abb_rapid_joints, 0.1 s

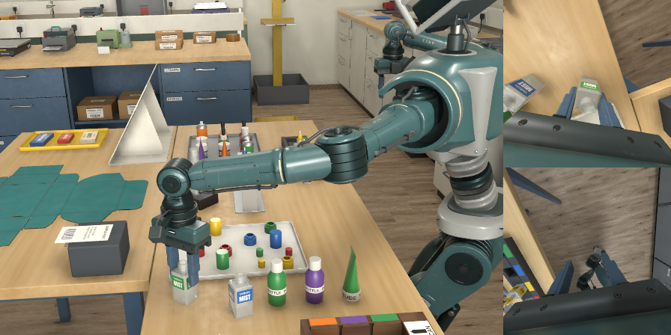R joints 127 95 -109 122 -82 107 -96, 308 -418 191, 0 0 -100, -82 -58 0, 52. L joints 85 86 -95 65 -86 81 -115, 359 666 58, 0 0 -100, 100 -6 0, 37. Torso joints 392. Base. Camera -260 1404 650, 49 -79 -36, -86 -52 -2
T_ROB_R: MoveAbsJ [127.0,94.8,-108.5,122.1,-82.4,107.0,-96.2], vmax, fine, tool0;
T_ROB_R: g_MoveTo 52.1;
T_ROB_L: MoveAbsJ [85.0,86.0,-94.8,64.7,-86.3,80.9,-114.7], vmax, fine, tool0;
T_ROB_L: g_MoveTo 37.2;
Set_torso [392.2];
Set_base [0.0,0.0,0.0];

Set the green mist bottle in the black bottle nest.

T_ROB_L: MoveAbsJ [87.5,87.2,-92.2,69.1,-88.7,85.5,-111.3], vmax, fine, tool0;
T_ROB_L: g_MoveTo 27.4;
Set_base [-0.1,0.0,0.0];
